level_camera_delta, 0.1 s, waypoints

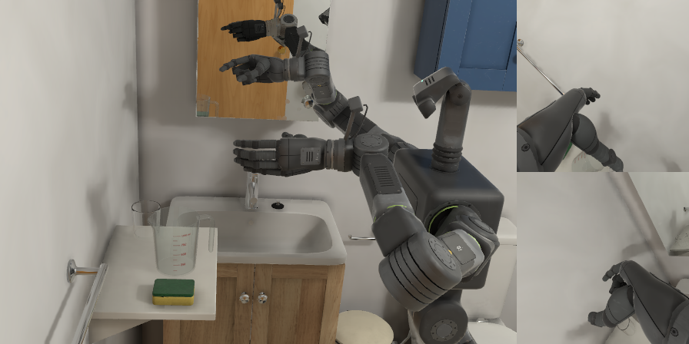R -47 336 1483, -80 23 -55, -58 -8 81, 46, tips 15 5 124, 16 88 125, 6 44 74, -10 40 66, -21 39 59. L 30 391 1122, -69 12 71, 72 4 69, 96, tips 15 22 118, 21 -116 118, 4 -116 119, -13 -117 116, -28 -111 98. Camera 808, 2 38 92, 100 -6 0

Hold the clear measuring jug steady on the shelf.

R474534496510496495483t500513500i500487500m500500500r500500499l501500501 L469540507497507499500t500499499i500508503m500504501r500502501l499499499
